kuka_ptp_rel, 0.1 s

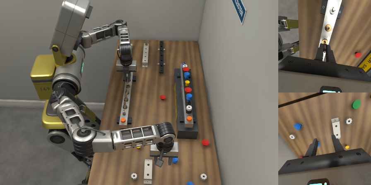R joints 118 65 -121 77 -77 88 -75, 469 -458 132, 0 1 -100, -99 11 0, 46. L joints 85 36 -80 125 -89 98 -9, 331 99 108, 0 0 -100, 99 -12 0, 10. Torso joints 387. Base. Camera 354 -1013 1113, 3 70 -71, 100 -5 -2

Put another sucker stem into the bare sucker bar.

L: PTP_REL {A1 -0.23, A2 0.01, A3 -0.20, A4 -0.07, A5 -0.36, A6 -0.18, A7 -0.11}
L: GRIP(0.3)
